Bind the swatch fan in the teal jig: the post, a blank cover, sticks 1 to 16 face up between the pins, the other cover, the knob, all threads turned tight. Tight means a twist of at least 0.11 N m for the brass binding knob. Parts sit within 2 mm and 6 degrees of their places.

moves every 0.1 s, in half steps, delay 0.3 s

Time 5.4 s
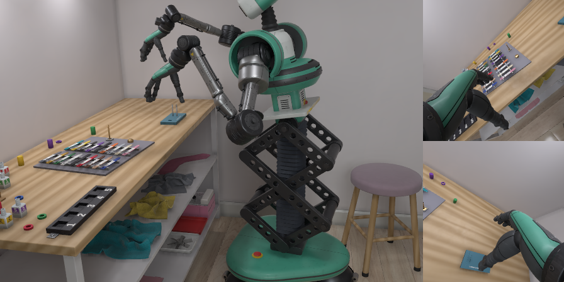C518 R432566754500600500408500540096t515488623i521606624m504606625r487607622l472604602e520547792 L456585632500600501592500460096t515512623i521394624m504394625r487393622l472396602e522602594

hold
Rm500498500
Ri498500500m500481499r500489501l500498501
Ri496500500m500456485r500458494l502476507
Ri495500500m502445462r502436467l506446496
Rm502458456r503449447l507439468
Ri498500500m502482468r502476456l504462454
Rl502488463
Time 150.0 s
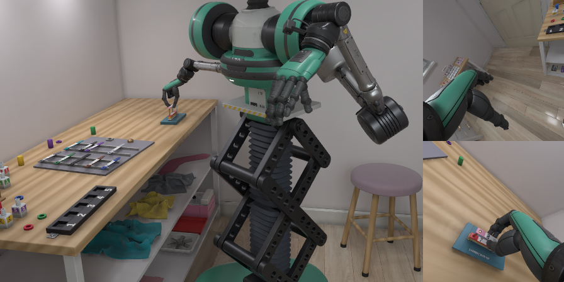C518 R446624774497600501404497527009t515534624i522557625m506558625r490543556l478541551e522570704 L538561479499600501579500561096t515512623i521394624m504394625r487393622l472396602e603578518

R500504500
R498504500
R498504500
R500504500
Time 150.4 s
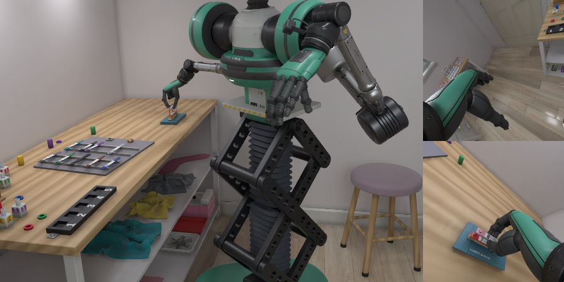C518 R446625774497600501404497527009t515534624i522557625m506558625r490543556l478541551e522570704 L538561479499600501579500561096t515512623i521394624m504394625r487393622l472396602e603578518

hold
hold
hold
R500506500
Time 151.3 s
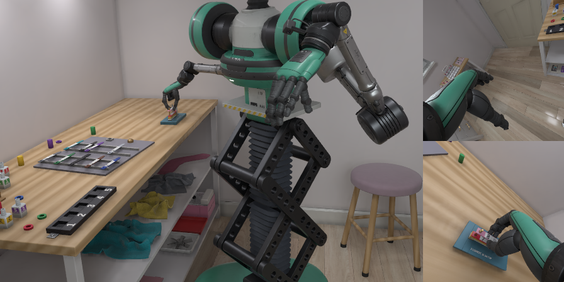C518 R446627774497600501404497527009t515534624i522557625m506558625r490543556l478541551e521571703 L538561479499600501579500561096t515512623i521394624m504394625r487393622l472396602e603578518

R500508500t500505499i500498499m500498499
Rt500499500i499500500m500501500
R500502500500498500500t500499500i499501500
Rt500498500i499502500m500502500
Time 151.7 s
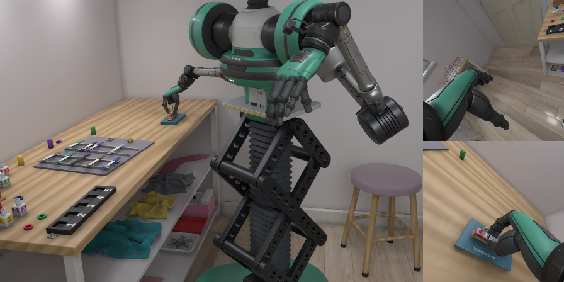C518 R446632774497600501404497527009t515534624i523558625m506558625r490543556l478541551e519572703 L538561479499600501579500561096t515512623i521394624m504394625r487393622l472396602e603578518

R500500500t500498500i500503500m500503500
Rt500497500i500504500m500504500
hold
R500496500t500501500i501501500m500501500r500500503l500499501
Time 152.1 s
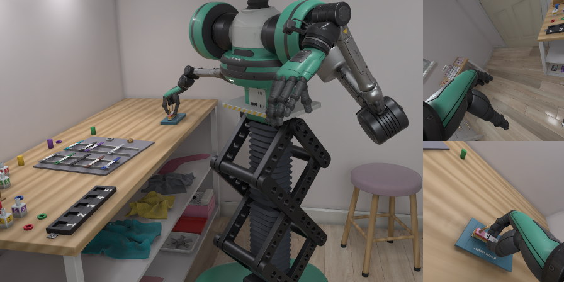C518 R446632774497600501403497526013t515531624i522559626m506560625r490543556l478541551e519572703 L538561479499600501579500561096t515512623i521394624m504394625r487393622l472396602e603578518

R500478500r500499504l501498505
R500456498r500498507l501499504
R495442490l501499503
R486438481r500500503l501499505
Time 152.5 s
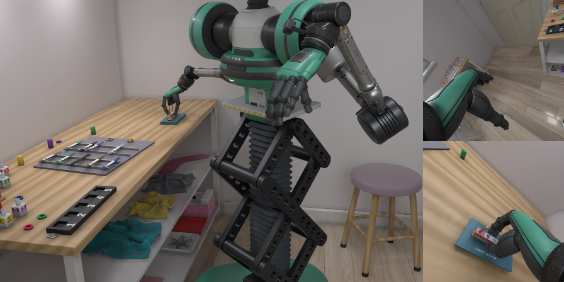C518 R446632774497600501403497526019t514529624i523563626m506563625r490543557l478541551e519572703 L538561479499600501579500561096t515512623i521394624m504394625r487393622l472396602e603578518

R470448456r500500502
R454466434r500500502
R445484418500502500500
R442494413r500499501
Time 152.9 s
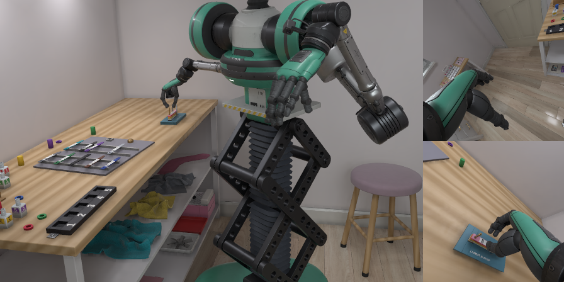C518 R445621772497600501403497526017t515531625i523562626m506563625r490541563l479539556e523569704 L538561479499600501579500561096t515512623i521394624m504394625r487393622l472396602e603578518

R442498409498502500500r500499501
R440500409498504500500
R440500411
R440500411500504500500
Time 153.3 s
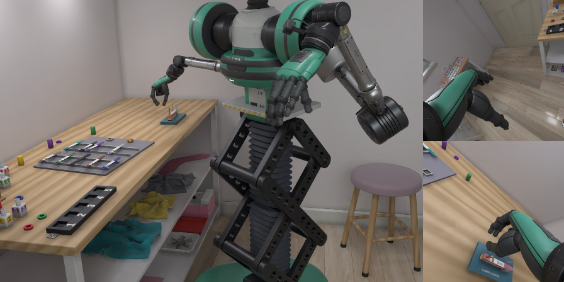C518 R434617756497600502404497527017t515531625i523562626m506563625r490541565l479539559e526571701 L538561479499600501579500561096t515512623i521394624m504394625r487393622l472396602e603578518

R440498409
R440498409498504502500
R440498409
R440500411500504500500
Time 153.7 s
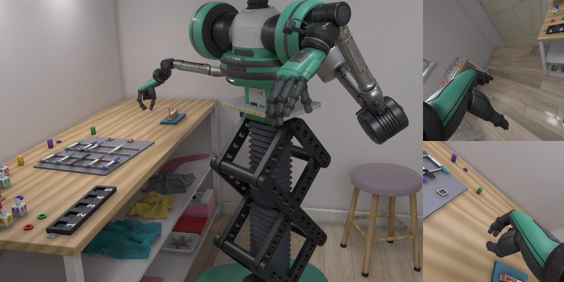C518 R422617737497600502404497529017t515531625i523562626m506563625r490540566l479539559e524575699 L538561479499600501579500561096t515512623i521394624m504394625r487393622l472396602e603578518

R440500411
R440500409500504500500e447518494
R442504409
R442506411500502500500
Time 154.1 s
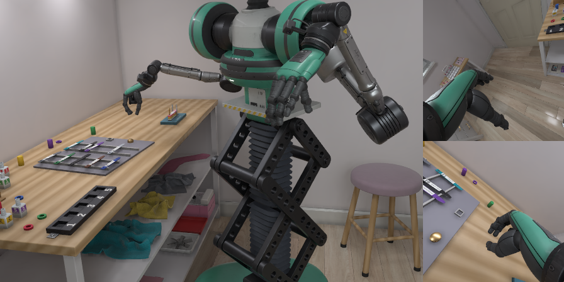C518 R409617717497600501405497532017t515531625i523562626m506563625r490540566l479539559e516580697 L538561479499600501579500561096t515512623i521394624m504394625r487393622l472396602e603578518

R440510411498504500500
R440514411
R442522413500502500500
R444528414500502500500
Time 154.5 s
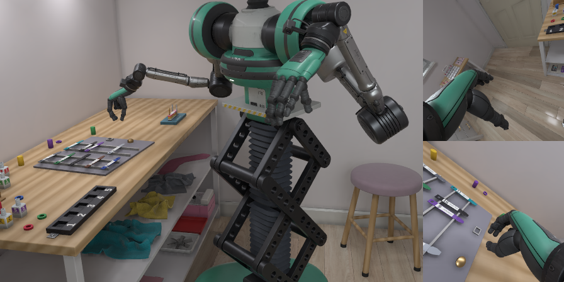C518 R396618698497600502406497534017t515531625i523562626m506563625r490540566l479539559e504584695 L538561479499600501579500561096t515512623i521394624m504394625r487393622l472396602e603578518

R449532420
R454532430e449510470
R470530452e466506479
R484524473e485506485
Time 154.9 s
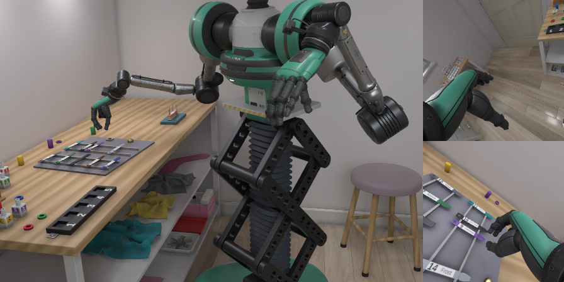C518 R384622679497600501407497537017t515531625i523562626m506563625r490540566l479539559e490588689 L538561479499600501579500561096t515512623i521394624m504394625r487393622l472396602e603578518

R493516489e495504492
R500510498
R500504500
hold
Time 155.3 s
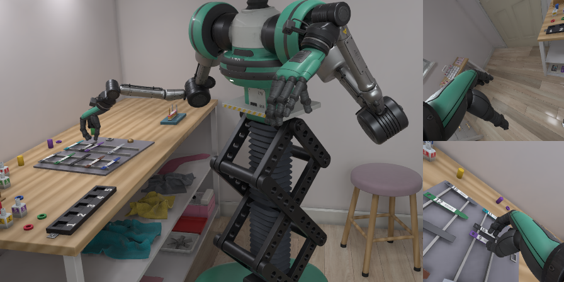C518 R377628668497600501407497537017t515531625i523562626m506563625r490540566l479539559e482590684 L538561478499600501579500561096t515512623i521394624m504394625r487393622l472396602e603578518

R500500500500502500500
hold
hold
R500508500
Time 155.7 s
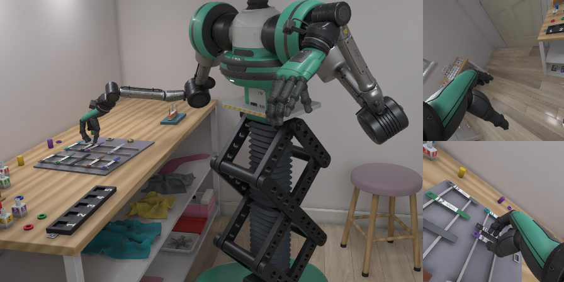C518 R376630667497600501407497537017t515531625i523562626m506563625r490540566l479539559e482590683 L538561479499600501579500561096t515512623i521394624m504394625r487393622l472396602e603578518

R502516500
R502522498500498500500
R502522498
R500518500
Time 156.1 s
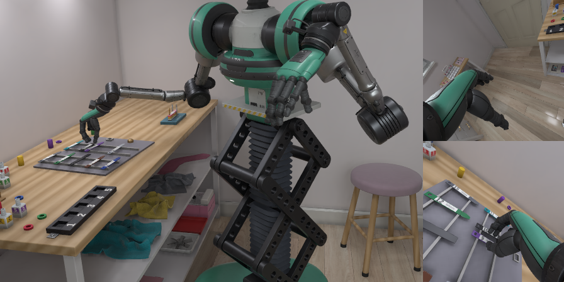C518 R376631668497600501407497537017t515531625i523562626m506563625r490540566l479539559e482591683 L538561479499600501579500561096t515512623i521394624m504394625r487393622l472396602e603578518

R500512500
R500506500
R500504500
R498504500
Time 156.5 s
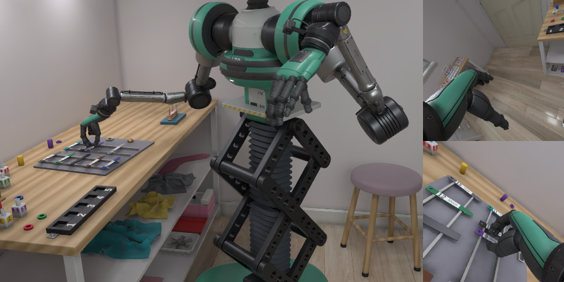C518 R377635667497600501407497537017t515531625i523562626m506563625r490540566l479539559e483591682 L538561479499600501579500561096t515512623i521394624m504394625r487393622l472396602e603578518

R498506500
R500506500
R500506500
hold
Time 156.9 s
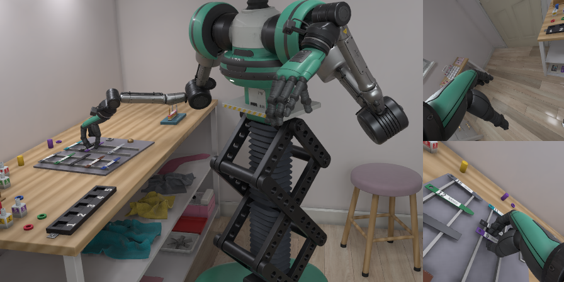C518 R376636667497600501407497537017t515531625i523562626m506563625r490540566l479539559e483591682 L538561479499600501579500561096t515512623i521394624m504394625r487393622l472396602e603578518

Rt500503500i500497500m500497500
Rt500506500i500494500m500495500
Rm500495500
Rt500501500i500498500m500495500
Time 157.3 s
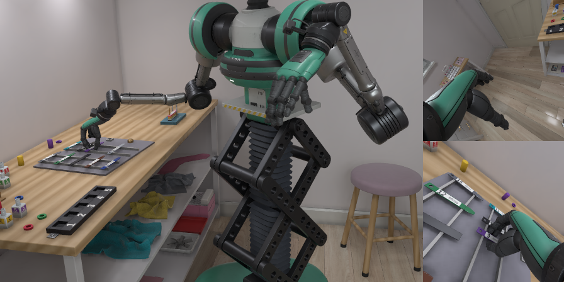C518 R376638667497600501407497537017t515531625i523562626m506563625r490540566l479539559e483592682 L538561479499600501579500561096t515512623i521394624m504394625r487393622l472396602e603578518

Rt501507498i500497499m500498499
Rt502514495i499494497m500495497r500500497l500501498
Rt502520493i499491497m499493496l501500497
R500498502i498491497r500500497l501500497
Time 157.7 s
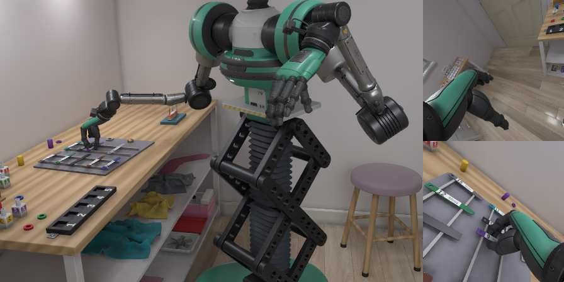C518 R376637667497600501407497537011t514533625i524559626m506559626r490540566l479539559e483592682 L538561479499600501579500561096t515512623i521394624m504394625r487393622l472396602e603578518

R500488500i498490497m499491496r500500497l501501497
R502474502r500500497l501500497
R507454509l500500498
R514440523m500492496r500501497l500500498
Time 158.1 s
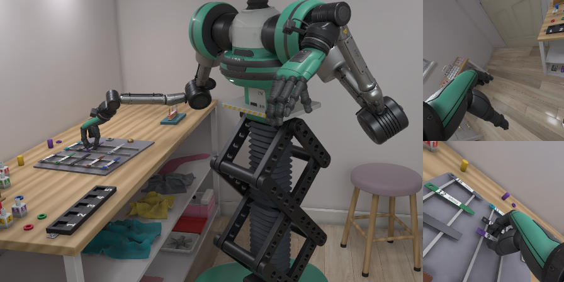C518 R376637667497600501407497537009t515535624i524559626m506559625r490540563l479539557e483592682 L538561479499600501579500561096t515512623i521394624m504394625r487393622l472396602e603578518

R530440548
R546448568500498500500
R555460584r500501498l500501498
R558468587500498500500e564478539
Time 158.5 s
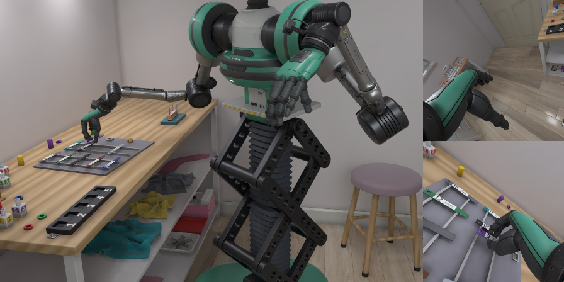C518 R378629670497600501407497537009t515535624i524558626m506559625r490540560l479539554e484590684 L538561478499600501579500561096t515512623i521394624m504394625r487393622l472396602e603578518

R558474589500496498500
R558478591500496498500r499501499l500501499
R558482591
R560484591500498500500
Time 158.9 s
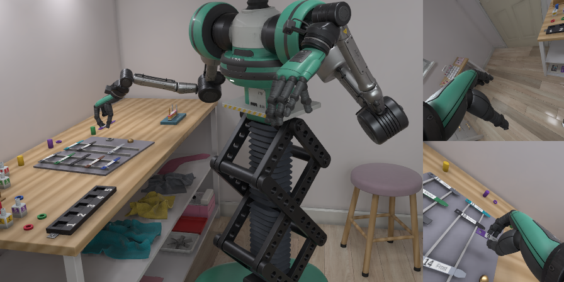C518 R389619686496600501407496535009t515535624i524558626m506559625r490542557l479540552e496587692 L538561479499600501579500561096t515512623i521394624m504394625r487393622l472396602e603578518

R560490593500496500500
R560494593500496500500
R560498593500496500500
R560498593502496500500
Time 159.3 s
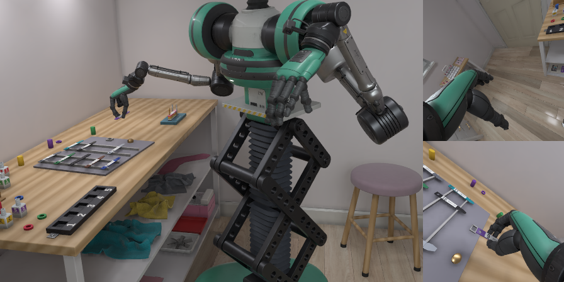C518 R401615706497600501406497533009t515535624i524558626m506559625r490542556l478541551e509582697 L538561479499600501579500561096t515512623i521394624m504394625r487393622l472396602e603578518

R560500593
R560500593500498500500
R562502591500498500500
R560500591500496500500
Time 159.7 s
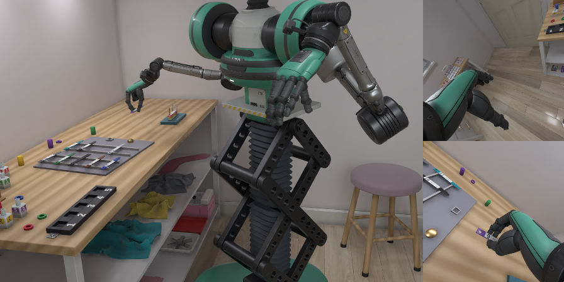C518 R414614726497600501405497530009t515535624i524558626m506559625r489542556l478541551e520577698 L538561479499600501579500561096t515512623i521394624m504394625r487393622l472396602e603578518

R560500593
R560500593502498500500
R560502591502498500500
R556506588
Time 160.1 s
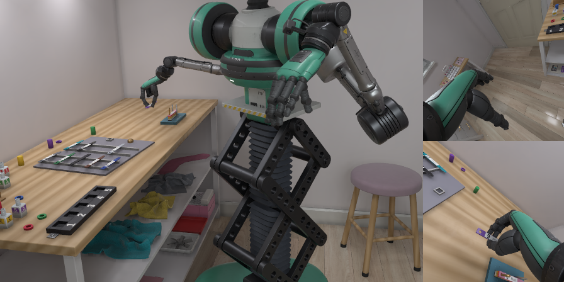C518 R427614745497600501404496528009t515535624i524558626m506559625r489542556l478541551e526572700 L538561479499600501579500561096t515512623i521394624m504394625r487393622l472396602e603578518

R546510572
R537514555
R523510534
R514506519
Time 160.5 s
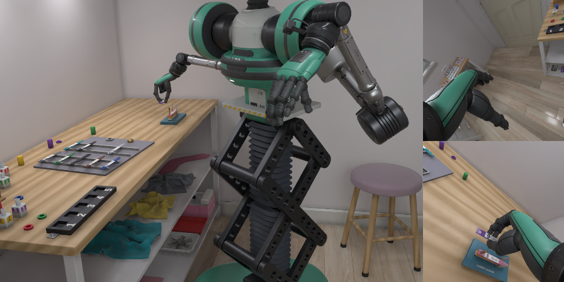C518 R440615765496600501404496526009t515535624i524558626m506559625r489542556l478541551e526569703 L538561479499600501579500561096t515512623i521394624m504394625r487393622l472396602e603578518

hold
R502502504
hold
hold
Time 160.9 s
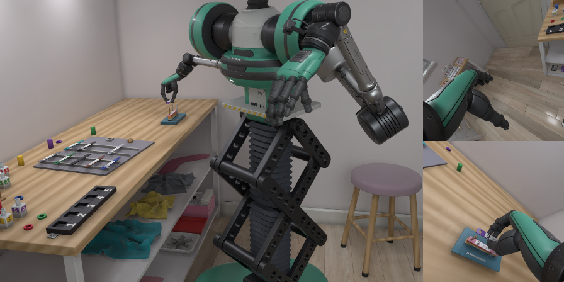C518 R446617774496600501404496527009t515535624i524558626m506559625r489542556l478541551e524568705 L538561479499600501579500561096t515512623i521394624m504394625r487393622l472396602e603578518

hold
hold
R504502498
R504504498
R504508498
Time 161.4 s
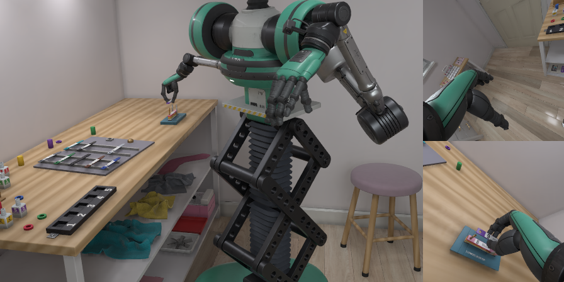C518 R446617774496600501404496527009t515535624i524558626m506559625r489542556l478541551e523568705 L538561479499600501579500561096t515512623i521394624m504394625r487393622l472396602e603578518

R502512500
R500514500
R500514500
R500514500
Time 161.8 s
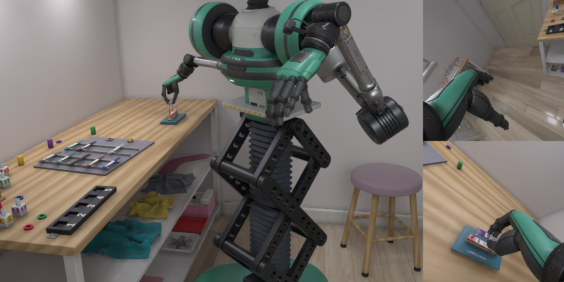C518 R447619774497600501404496527009t515535624i524558626m506559625r489542556l478541551e524568704 L538561479499600501579500561096t515512623i521394624m504394625r487393622l472396602e603578518

R500512500
R498508500
R500506500
R500506500
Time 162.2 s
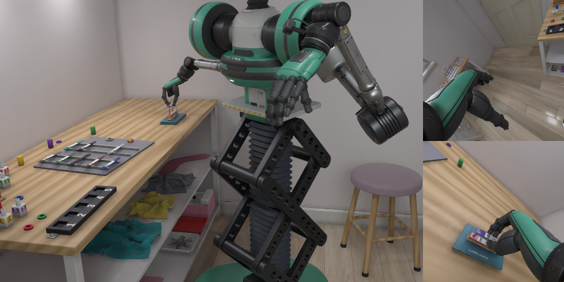C518 R447622774497600501404496527009t515535624i524558626m506559625r489542556l478541551e523569704 L538561479499600501579500561096t515512623i521394624m504394625r487393622l472396602e603578518

hold
hold
hold
R500502500
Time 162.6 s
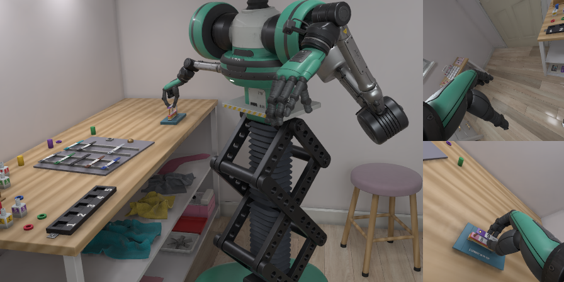C518 R447623774497600501404496527009t515535624i524558626m506559625r489542556l478541551e523570704 L538561479499600501579500561096t515512623i521394624m504394625r487393622l472396602e603578518

R500504500
R500506500
R500504500
R500504500
R500504500
R500504500
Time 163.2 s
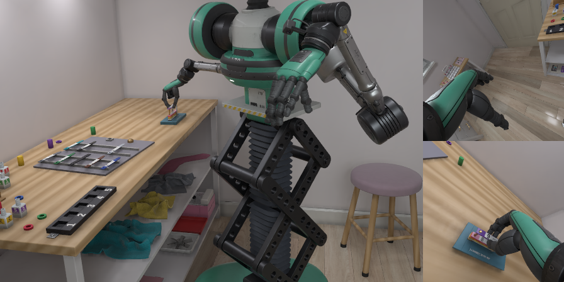C518 R446624774497600501404496527009t515535624i524558626m506559625r489542556l478541551e522570703 L538561479499600501579500561096t515512623i521394624m504394625r487393622l472396602e603578518

R500504500
hold
Rt503518494i498489496m500493497r500501499
hold
